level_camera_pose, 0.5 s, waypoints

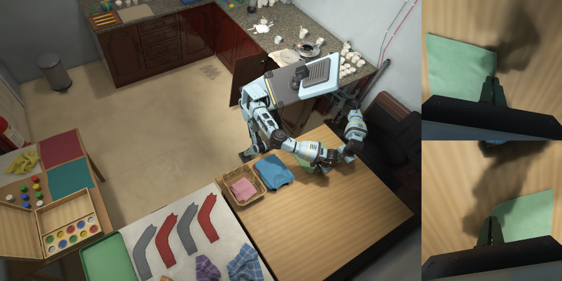R 712 1517 815, -4 99 10, -44 -11 89, 4. L 875 1518 890, -4 99 9, 44 10 -89, 4. Base. Camera 2361, 2 83 56, 100 -3 0
R678879454496599510456489589004 L719879473496599509544510411004 B500500500

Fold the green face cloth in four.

R679881451497599510456490589000 L720881470496600509544510411000
